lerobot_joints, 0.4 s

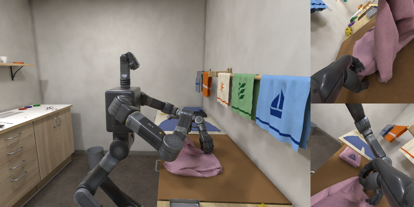R joints 58 27 -64 111 76 -57 -13, 372 68 968, 2 26 -97, 9 96 26, 0, tips 14 44 122, 21 57 125, 4 57 124, -13 53 122, -28 55 109. L joints 63 35 -79 73 105 -49 -57, 523 104 822, 2 -10 -100, -21 97 -10, 37, tips 15 -21 124, 21 -73 126, 4 -73 125, -12 -73 122, -28 -76 109. Torso joints 323. Base. Camera 253 -1152 1390, -6 98 -18, 100 6 -1
{"right_j1.pos": 57.7, "right_j2.pos": 27.3, "right_j3.pos": -64.1, "right_j4.pos": 111.4, "right_j5.pos": 75.6, "right_j6.pos": -56.8, "right_j7.pos": -13.2, "right_grip.pos": 0, "right_thumb_x.pos": 14.1, "right_thumb_y.pos": 44.2, "right_thumb_z.pos": 122.0, "right_index_x.pos": 20.7, "right_index_y.pos": 57.0, "right_index_z.pos": 125.1, "right_middle_x.pos": 3.9, "right_middle_y.pos": 56.7, "right_middle_z.pos": 124.4, "right_ring_x.pos": -12.7, "right_ring_y.pos": 53.3, "right_ring_z.pos": 122.0, "right_little_x.pos": -28.0, "right_little_y.pos": 54.8, "right_little_z.pos": 109.2, "left_j1.pos": 63.0, "left_j2.pos": 34.6, "left_j3.pos": -78.5, "left_j4.pos": 72.7, "left_j5.pos": 104.6, "left_j6.pos": -48.9, "left_j7.pos": -56.7, "left_grip.pos": 39, "left_thumb_x.pos": 15.1, "left_thumb_y.pos": -20.6, "left_thumb_z.pos": 124.1, "left_index_x.pos": 20.7, "left_index_y.pos": -73.0, "left_index_z.pos": 125.6, "left_middle_x.pos": 4.2, "left_middle_y.pos": -72.9, "left_middle_z.pos": 125.5, "left_ring_x.pos": -12.1, "left_ring_y.pos": -73.2, "left_ring_z.pos": 121.8, "left_little_x.pos": -27.9, "left_little_y.pos": -75.6, "left_little_z.pos": 109.1, "t1.pos": 322.6, "forward.pos": 0.0, "left.pos": 0.0, "turn_left.pos": 0.0}

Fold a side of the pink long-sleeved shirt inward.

{"right_j1.pos": 57.7, "right_j2.pos": 27.3, "right_j3.pos": -64.1, "right_j4.pos": 111.3, "right_j5.pos": 75.7, "right_j6.pos": -56.8, "right_j7.pos": -13.3, "right_grip.pos": 0, "right_thumb_x.pos": 16.0, "right_thumb_y.pos": 50.9, "right_thumb_z.pos": 119.3, "right_index_x.pos": 20.4, "right_index_y.pos": 49.8, "right_index_z.pos": 122.6, "right_middle_x.pos": 4.1, "right_middle_y.pos": 55.6, "right_middle_z.pos": 123.6, "right_ring_x.pos": -12.7, "right_ring_y.pos": 53.2, "right_ring_z.pos": 122.1, "right_little_x.pos": -28.0, "right_little_y.pos": 54.8, "right_little_z.pos": 109.2, "left_j1.pos": 62.3, "left_j2.pos": 34.2, "left_j3.pos": -78.5, "left_j4.pos": 72.2, "left_j5.pos": 104.4, "left_j6.pos": -48.5, "left_j7.pos": -57.2, "left_grip.pos": 38, "left_thumb_x.pos": 15.2, "left_thumb_y.pos": -20.5, "left_thumb_z.pos": 124.1, "left_index_x.pos": 20.7, "left_index_y.pos": -73.0, "left_index_z.pos": 125.6, "left_middle_x.pos": 4.1, "left_middle_y.pos": -72.9, "left_middle_z.pos": 125.6, "left_ring_x.pos": -12.2, "left_ring_y.pos": -73.8, "left_ring_z.pos": 121.8, "left_little_x.pos": -27.8, "left_little_y.pos": -76.1, "left_little_z.pos": 109.1, "t1.pos": 322.5, "forward.pos": 0.1, "left.pos": 0.0, "turn_left.pos": 0.0}
